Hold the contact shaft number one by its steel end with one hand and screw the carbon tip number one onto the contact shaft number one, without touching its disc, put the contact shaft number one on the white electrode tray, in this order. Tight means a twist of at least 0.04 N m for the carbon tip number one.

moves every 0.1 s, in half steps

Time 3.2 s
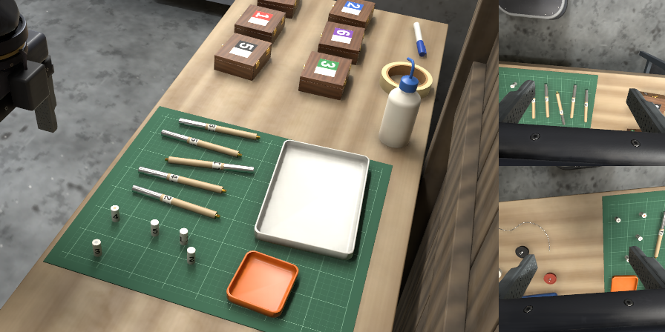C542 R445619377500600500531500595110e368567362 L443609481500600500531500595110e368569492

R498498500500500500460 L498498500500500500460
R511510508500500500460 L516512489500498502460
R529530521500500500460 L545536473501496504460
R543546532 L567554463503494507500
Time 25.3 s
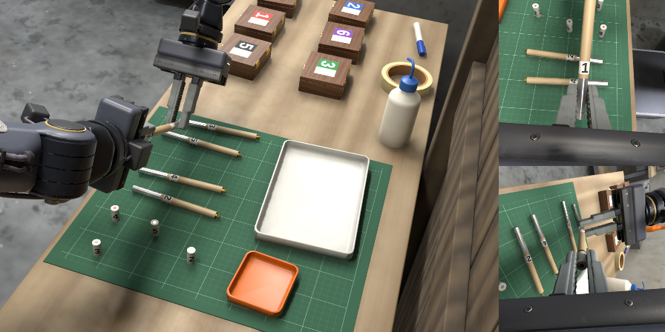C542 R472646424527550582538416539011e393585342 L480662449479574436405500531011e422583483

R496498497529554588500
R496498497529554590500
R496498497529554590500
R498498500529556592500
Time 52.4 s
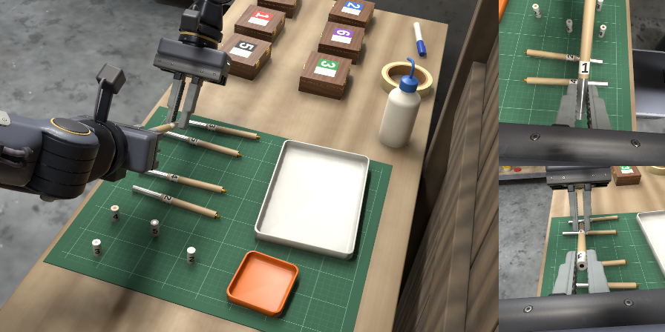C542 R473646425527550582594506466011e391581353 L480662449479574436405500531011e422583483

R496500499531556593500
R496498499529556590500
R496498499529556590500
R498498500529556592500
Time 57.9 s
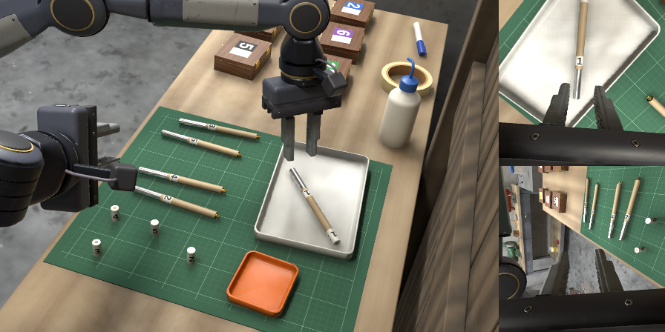C542 R465633402527550582503585447030e377572351 L529663439508598480407500464028e447609455

L476412500
L480428501
L486458500
hold
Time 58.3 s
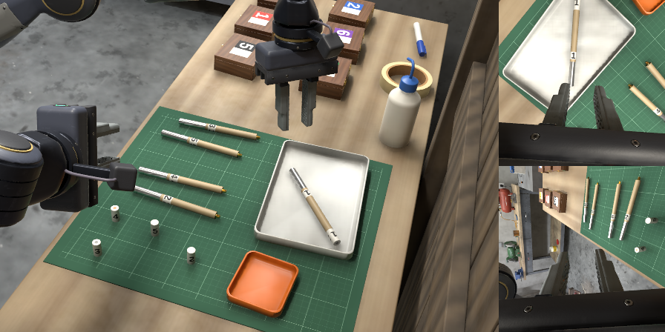C542 R465633402527550582503585447030e377572351 L526651440508598481407500464028e444604455

hold
hold
hold
hold
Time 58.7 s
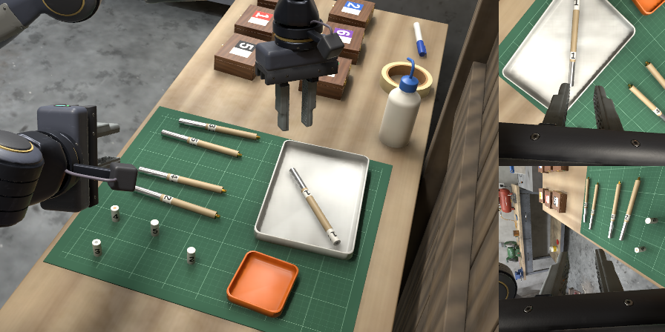C542 R465633402527550582503585447030e377572351 L526651440508598481407500464028e444604455

hold
hold
hold
hold
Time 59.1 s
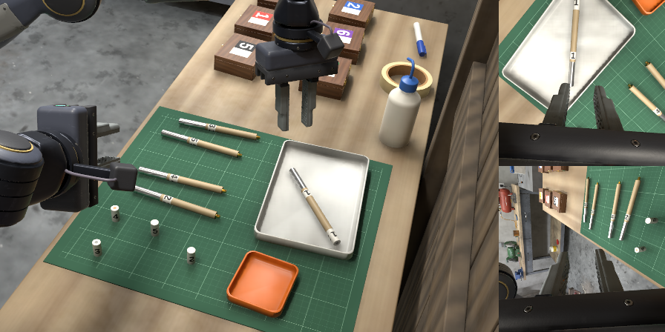C542 R465633402527550582503585447030e377572351 L526651439508598481407500464028e444604455

done
